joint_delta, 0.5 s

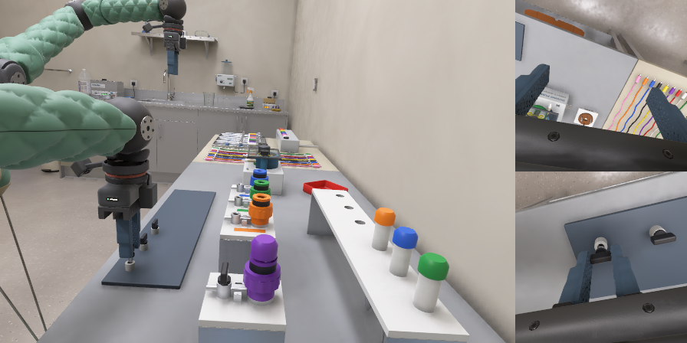R joints 94 64 -99 132 -93 85 -105, 566 -268 54, 0 0 -100, 12 99 0, 23. L joints -8 119 27 121 -57 89 -140, 557 416 367, 0 0 -100, 0 100 0, 110. Torso joints 570. Base. Camera 701 -782 335, 15 95 -26, 99 -13 7

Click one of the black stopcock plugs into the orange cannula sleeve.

R547475533414569545436477 L499500500500500499500500 B500500500
